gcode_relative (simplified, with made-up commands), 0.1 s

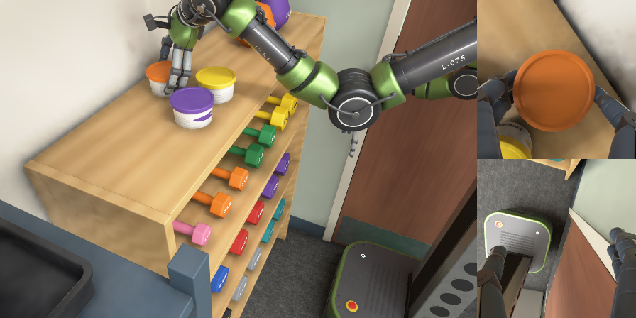R 361 -222 804, 2 1 -100, 33 -94 0, 126, tips 0 -75 146, 12 74 147, -12 74 147. L 760 383 1285, 34 18 -92, 72 -68 13, 83, tips 0 50 146, 12 -51 147, -12 -50 147. Camera 319 974 1672, 30 -69 -66, -91 -42 2

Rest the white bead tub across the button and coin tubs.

T2 G91 G1 X0.0 Y0.0 Z0.0 A0.0 B0.0 C0.0 S77.1
T2 M100 (thumb) 0.0 4.1 0.0
T2 M100 (index) 0.0 -1.8 0.0
T2 M100 (middle) 0.0 -6.7 -0.1
